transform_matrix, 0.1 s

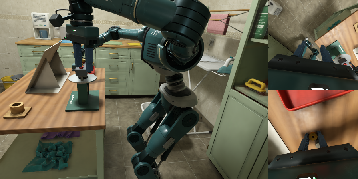R 532 -360 12, 0 0 -100, -100 -2 0, 30. L 421 318 315, 1 0 -100, 62 -79 1, 52. Base. Camera 353 859 469, -17 -90 -40, -99 16 6
right matrix: 0.023 -1.000 0.000 0.532 -1.000 -0.023 0.000 -0.360 0.000 0.000 -1.000 0.012; gripper: 0.030
left matrix: 0.787 0.617 0.013 0.421 0.617 -0.787 0.002 0.318 0.011 0.007 -1.000 0.315; gripper: 0.052
base: 0.000 0.000 0.000

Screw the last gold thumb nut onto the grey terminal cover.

right matrix: 0.023 -1.000 -0.007 0.531 -1.000 -0.023 0.001 -0.361 -0.001 0.007 -1.000 0.010; gripper: 0.001
left matrix: 0.787 0.617 0.013 0.422 0.617 -0.787 0.002 0.318 0.011 0.007 -1.000 0.315
